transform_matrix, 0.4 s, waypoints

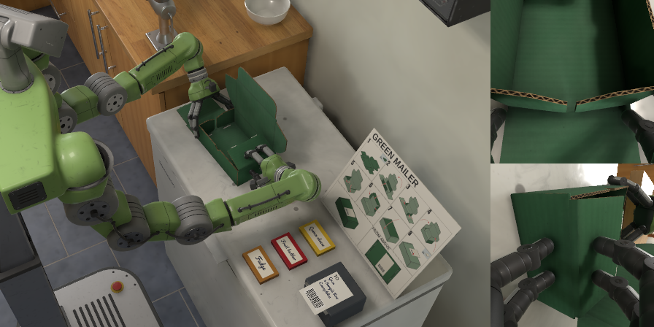R 586 -55 71, -7 85 -53, -4 53 85, 35, tips 18 -24 146, 18 27 147, -18 27 147, -18 -26 147. L 568 160 26, 3 -68 -73, -100 -6 2, 126, tips 18 76 145, 18 -80 143, -18 -73 143, -18 58 145. Base. Camera -55 -1093 1623, 31 53 -79, 88 -48 2
right matrix: -0.997 -0.044 -0.066 0.586 -0.079 0.529 0.845 -0.055 -0.003 0.848 -0.531 0.071; gripper: 0.035; thumb: 0.018 -0.024 0.146; index: 0.018 0.027 0.147; middle: -0.018 0.027 0.147; ring: -0.018 -0.026 0.147
left matrix: 0.062 -0.998 0.026 0.568 -0.729 -0.063 -0.681 0.160 0.681 0.024 -0.731 0.026; gripper: 0.126; thumb: 0.018 0.076 0.145; index: 0.018 -0.080 0.143; middle: -0.018 -0.073 0.143; ring: -0.018 0.058 0.145
base: 0.000 0.000 0.000

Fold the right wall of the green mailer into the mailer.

right matrix: -0.997 -0.044 -0.071 0.586 -0.083 0.533 0.842 -0.053 0.001 0.845 -0.535 0.046; gripper: 0.021; thumb: 0.018 -0.025 0.147; index: 0.018 0.021 0.146; middle: -0.018 0.023 0.146; ring: -0.018 -0.025 0.148
left matrix: 0.038 -0.998 0.042 0.563 -0.730 -0.056 -0.681 0.157 0.683 -0.005 -0.731 0.014; gripper: 0.125; index: 0.018 -0.073 0.146; middle: -0.018 -0.072 0.144; ring: -0.018 0.059 0.146
